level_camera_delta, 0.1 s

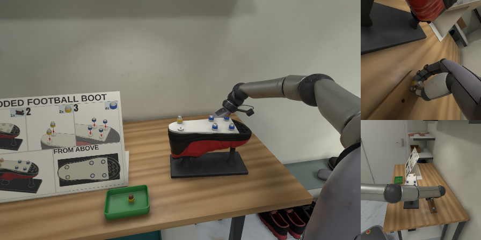R 150 482 783, 0 100 0, -96 0 -28, 10, tips 13 28 104, 20 50 105, 5 53 105, -8 34 52. Base. Camera 510, 0 47 89, 100 0 0

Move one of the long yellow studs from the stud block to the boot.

R500492500500500500490t500507498i500496499m500496498r500500498 B500500500
